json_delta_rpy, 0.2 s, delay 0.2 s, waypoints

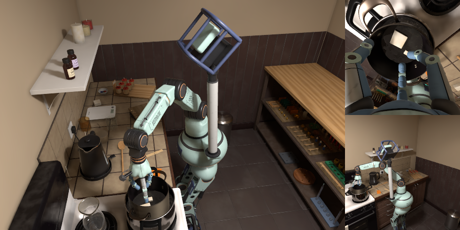R 335 527 1140, -2 13 -99, 17 -98 -13, 61, tips 0 -74 147, 18 10 146, -19 10 147. Base. Camera 288 1268 2034, -10 -81 -57, -99 13 -2

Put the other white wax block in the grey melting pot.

{"arm": {"position": {"x": -1.8, "y": -90.5, "z": 20.0}, "rotation": {"roll": 0.7, "pitch": 0.2, "yaw": 1.3}, "grip": 0.42, "thumb": {"thumb_x": 0.0, "thumb_y": 2.0, "thumb_z": 1.0}, "index": {"index_x": 0.5, "index_y": 0.1, "index_z": 0.1}, "middle": {"middle_x": -0.1, "middle_y": 0.0, "middle_z": 0.0}}, "base": {"forward": 0.0, "left": 0.3, "turn_left": 0.0}}
